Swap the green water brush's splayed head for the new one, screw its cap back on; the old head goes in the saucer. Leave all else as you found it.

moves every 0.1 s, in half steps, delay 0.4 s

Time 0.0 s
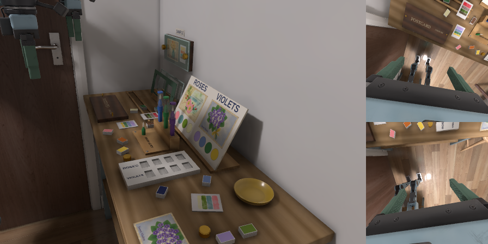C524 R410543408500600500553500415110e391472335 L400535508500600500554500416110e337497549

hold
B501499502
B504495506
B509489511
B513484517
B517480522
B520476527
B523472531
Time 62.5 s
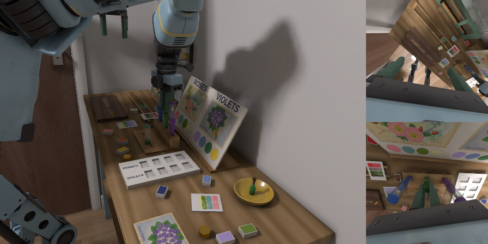C524 R489586459500600500557500417013e501484398 L430535534500600500583500444110e356497547

R500500500501598502500
R500500500501600502500
R498502501500590500510
R499500503502556499500
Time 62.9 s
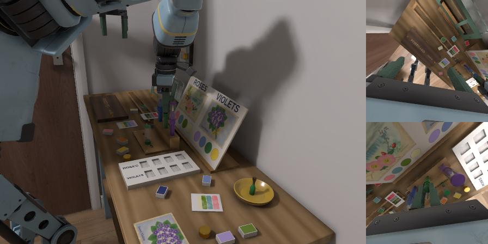C524 R489586459501600500486500401013e501483399 L430535534500600500583500444110e356497547

R500500500502520499500
hold
hold
hold
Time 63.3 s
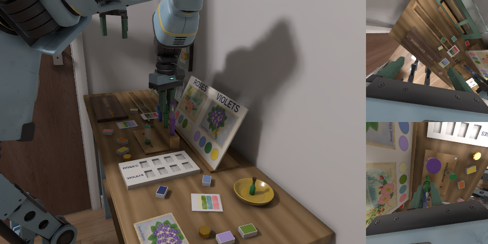C524 R489586459500600500426500433023e501484399 L430536534500600500583500444110e356497547

hold
R500500500500456500500
R500500500500412500500e500502500
R500500500500398500500
R500500500500396500500
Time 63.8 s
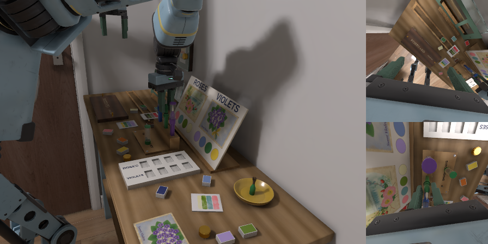C524 R489586459500600500423500436023e501484399 L430535534500600500583500444110e356497547

R501500502500396500500
R501500502499398498500e501504502
R500500500499396498500
R499500498500396500500
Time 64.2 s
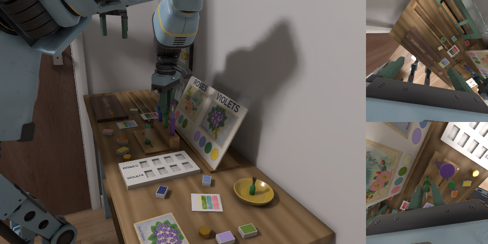C524 R489586459500600500466500406023e501484398 L430536534500600500583500444110e356497547

R500500500500398500500
R500500500500396500500
R502500499500396500500
R502500499500396500500
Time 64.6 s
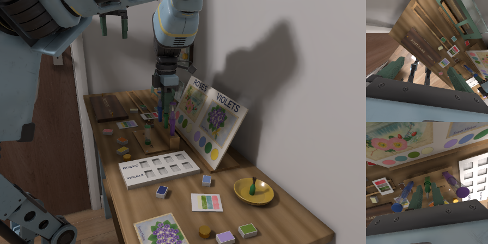C524 R489586459500600500543500410023e501484398 L430536534500600500583500444110e356497547

R500500500499398498500
R500500500499396498500
R500500500500396500500e501504497
R500500500500398500500
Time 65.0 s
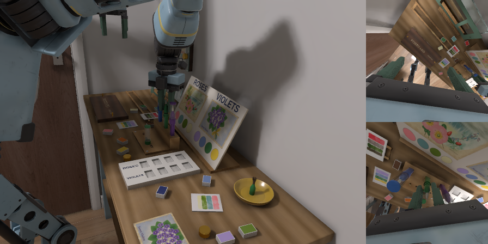C524 R489586459500600500595500468023e501484398 L430535534500600500583500444110e356497547

R500500500500396500500
R500502500500396500500
R500500500500398500500
R500500500499396498500
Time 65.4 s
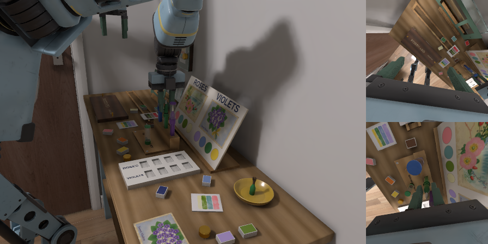C524 R489586459500600500590500544023e501484398 L430535534500600500583500444110e356497547

R500500500499396498500
R500500500500396500500e501506497
R502500499500396500500
R502500499500398500500
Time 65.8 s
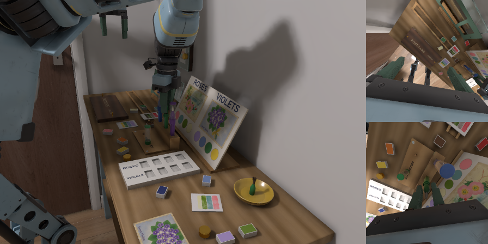C524 R489586459499600500532500595023e501484399 L430536534500600500583500444110e356497547

R500498500500396500500
R500500500500398500500
R500500500500396500500
R500500500500402500500
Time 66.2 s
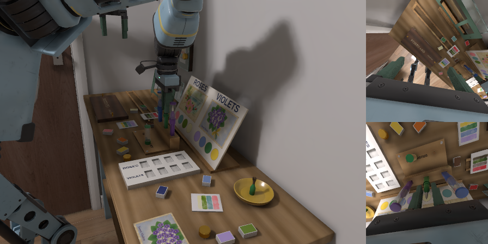C524 R489586459500600500455500589023e501484398 L430536534500600500583500444110e356497547

R500500500500442500500
R500500500500480500500
hold
R500500500500500500477
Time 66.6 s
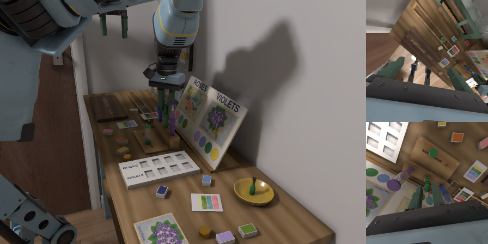C524 R489586459500600500405500530023e501484399 L430535534500600500583500444110e356497547

hold
hold
hold
hold
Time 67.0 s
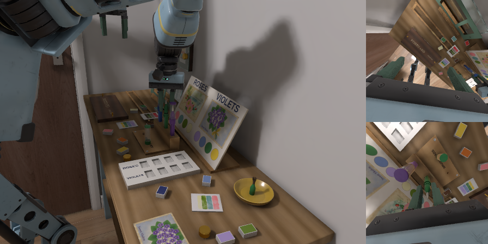C524 R489586459500600500400500504023e501484399 L430535534500600500583500444110e356497547

hold
R500500500500544500500
R500500500500588500500
R501500502500602500500e502504495
R501500502500604500500
R500500500500604500500
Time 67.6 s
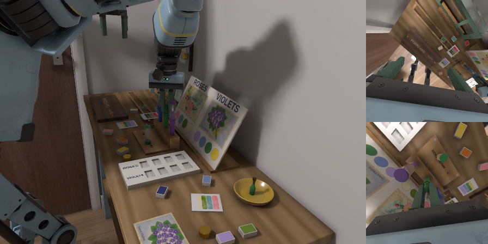C524 R489586459500600500400500504013e501484399 L430535534500600500583500444110e356497547

R500502500500604500500
R500500500502604499500
R502500499502604499500
R500500500500604500500
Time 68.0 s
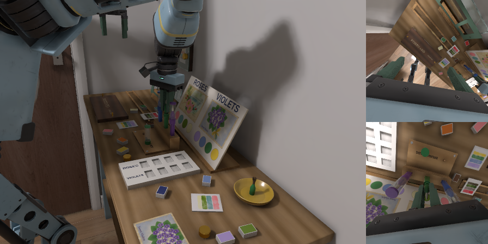C524 R489586459500600499428500570013e501484399 L430535534500600500583500444110e356496547

R501500502500602500500
R501500502500604500500e501504497
R501500502500604500500
R500500500500604500500
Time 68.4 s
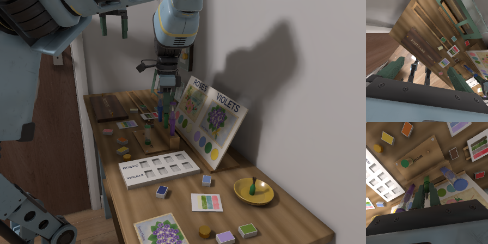C524 R489586459500600500499500600013e501484398 L430535534500600500583500444110e356497547

R502500499502602499500
R501500502502604499500
R501500502500604500500
R501500502500604500500
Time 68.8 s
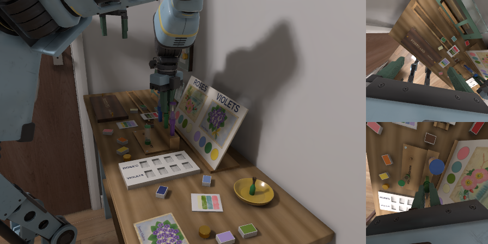C524 R489586459500600499571501571013e501484399 L430536534500600500583500444110e356497547

R503500501500604500500e501506497
R503500501500604500500
R502500499501604497500
R500502500501604497500
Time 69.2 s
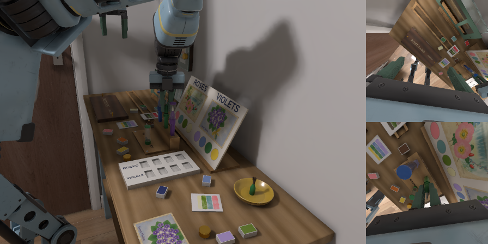C524 R489586459499600500600501500013e501484399 L430535534500600500583500444110e356497547

R500502500500604500500
R500500500500604500500
R503500501500604500500
R501500502500604500500e501502497
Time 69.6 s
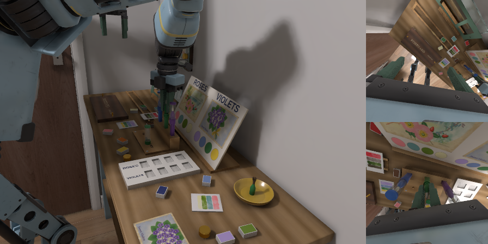C524 R489586459500600500570500429013e501484398 L430535534500600500583500444110e356497547

R500500500500604500500
R500500500501604497500
R501500502501596497510
R503500501500558500500
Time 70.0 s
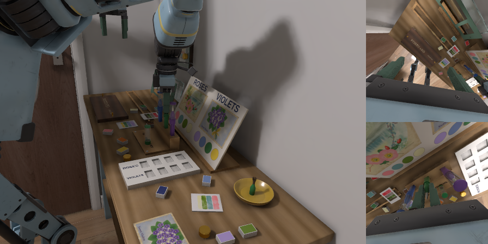C524 R489586459500600500498500400013e501484399 L430535534500600500583500444110e356497547

R500500500500520500500
hold
R500500500500500500500
hold
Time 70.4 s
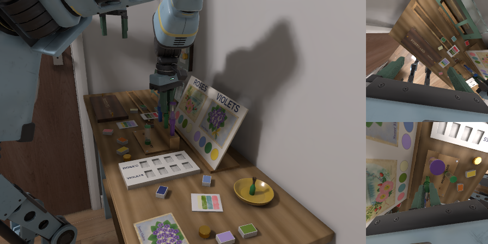C524 R489586459500600500429500429020e501484399 L430535534500600500583500444110e356497547

hold
hold
R500500500500456500500
R500500500500412500500
